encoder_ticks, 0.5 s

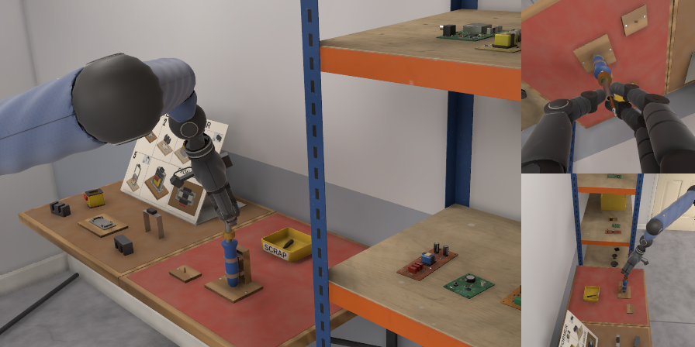R joints 125 57 -120 127 -63 -2 84, 699 -283 192, 35 15 -93, 23 94 24, 2, tips 0 -15 177, 15 13 179, -15 5 176. Torso joints 582. Base. Camera 91 -1566 800, 45 83 -34, 86 -50 -7
3465,2701,678,3494,1331,2025,3003,2,0,-15,177,15,13,179,-15,5,176,582,0,0,2048

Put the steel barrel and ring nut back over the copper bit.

3461,2684,677,3469,1318,2070,2930,11,0,-21,176,15,18,178,-15,11,176,582,0,0,2048
